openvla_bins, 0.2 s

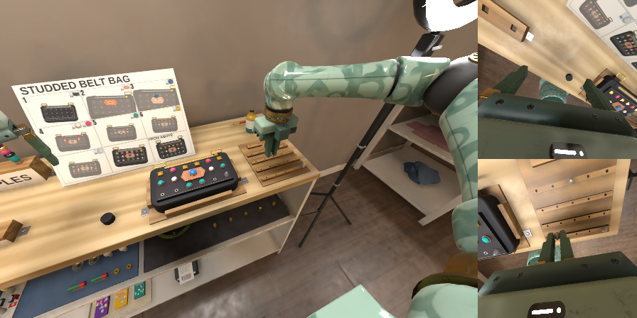R 100 -22 530, 0 72 70, 93 -25 26, 11. L -455 29 345, 0 72 69, 74 -47 48, 110. Base. Camera 1281, 0 -72 -70

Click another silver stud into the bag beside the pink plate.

101 124 107 128 128 128 15 128 128 128 128 128 128 255 128 128 128
